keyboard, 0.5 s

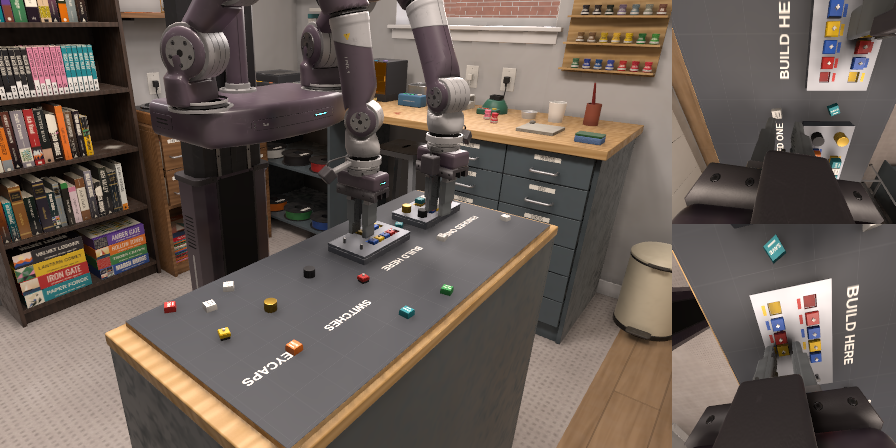R 54 395 894, 0 100 0, 75 0 -66, 24. L 212 356 920, 1 100 0, -62 1 79, 24. Base. Camera 1283, 0 40 92, 100 -1 0

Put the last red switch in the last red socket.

R> a4 r14 s7 L> a2 s2
